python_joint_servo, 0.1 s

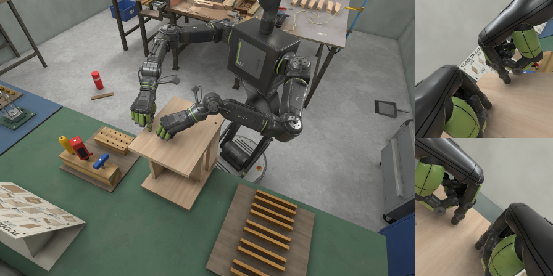R joints 96 18 -92 63 91 -30 9, 690 28 1118, 27 32 -91, 71 57 41, 0, tips 21 44 80, 17 46 124, 6 44 75, -10 40 66, -22 39 60. L joints 78 33 -64 86 50 -53 35, 669 91 1118, 35 -21 -91, -86 30 -40, 0, tips 21 -44 80, 17 -50 125, 6 -44 74, -10 -40 67, -22 -39 59. Torso joints 455. Base. Camera 941 583 1778, -46 -45 -77, -74 67 6
right.servo_j([1.670, 0.314, -1.611, 1.100, 1.594, -0.531, 0.157])
right.gripper.move(0.000)
right.move_thumb(0.021, 0.044, 0.080)
right.move_index(0.017, 0.046, 0.124)
right.move_middle(0.006, 0.044, 0.075)
right.move_ring(-0.010, 0.040, 0.066)
right.move_little(-0.022, 0.039, 0.060)
left.servo_j([1.369, 0.573, -1.117, 1.502, 0.880, -0.932, 0.619])
left.gripper.move(0.000)
left.move_thumb(0.021, -0.044, 0.080)
left.move_index(0.017, -0.050, 0.125)
left.move_middle(0.006, -0.044, 0.074)
left.move_ring(-0.010, -0.040, 0.067)
left.move_little(-0.022, -0.039, 0.059)
torso.move(0.455)
base.move(0.000, 0.000, 0.000)

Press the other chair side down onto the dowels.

right.servo_j([1.760, 0.375, -1.727, 1.363, 1.361, -0.496, 0.541])
right.move_thumb(0.022, 0.045, 0.080)
right.move_index(0.017, 0.044, 0.123)
right.move_middle(0.006, 0.043, 0.075)
right.move_little(-0.022, 0.039, 0.059)
left.servo_j([1.338, 0.704, -1.095, 1.726, 0.870, -0.999, 0.705])
left.move_thumb(0.021, -0.045, 0.081)
left.move_index(0.018, -0.045, 0.123)
left.move_middle(0.006, -0.043, 0.074)
left.move_ring(-0.010, -0.040, 0.066)
left.move_little(-0.022, -0.039, 0.060)
torso.move(0.456)
